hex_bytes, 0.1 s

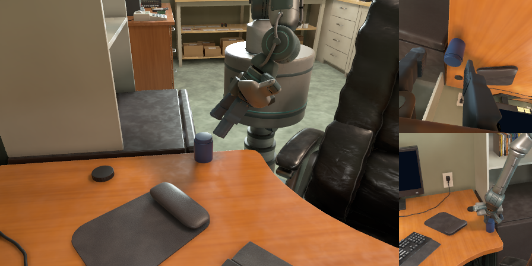R 50 368 676, -54 84 -7, 12 -1 -99, 74. Camera 468, 0 48 88, 100 1 0

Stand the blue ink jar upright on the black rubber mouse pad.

7F27F88918008008002D8
